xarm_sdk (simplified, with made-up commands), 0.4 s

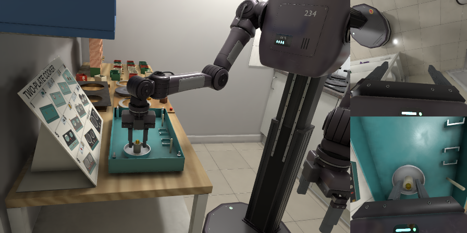R 603 -246 46, 0 0 -100, -84 54 0, 37. L 484 296 105, 0 0 -100, 71 71 0, 110. Base. Camera 1051 384 496, -64 -65 -40, -74 67 10
right.set_servo_cartesian([603.2, -245.6, 46.3, 180.0, 0.2, -122.8])
right.set_gripper_position(290)
left.set_servo_cartesian([483.5, 296.2, 104.6, -179.8, -0.1, 134.8])
left.set_gripper_position(850)
base.move(0.0, 0.0, 0.0)

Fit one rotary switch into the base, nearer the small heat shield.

right.set_servo_cartesian([571.1, -273.9, 97.9, 180.1, 0.2, -126.2])
right.set_gripper_position(390)
left.set_servo_cartesian([483.3, 296.2, 104.7, -179.8, -0.1, 134.8])
base.move(0.0, -0.2, 0.0)
